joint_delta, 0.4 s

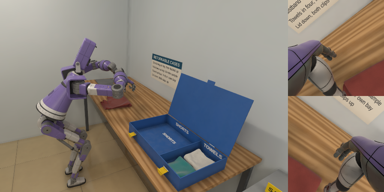R joints 121 39 -71 111 59 -93 66, 562 -99 172, 0 0 -100, 100 0 0, 72, tips 15 3 125, 24 90 126, 7 90 126, -10 40 66. L joints 134 41 -88 111 66 -84 71, 560 100 173, 0 0 -100, -100 0 0, 96, tips 15 12 123, 24 -105 124, 7 -106 126, -10 -40 66. Torso joints 320. Base. Camera -119 -1646 789, 45 81 -37, 89 -46 6

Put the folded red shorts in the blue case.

R485493493492494503506495t500505500i500499500m500498500r500500499 L483497495489497511490497t500493503i500505501m499502500r500500500 B500500500
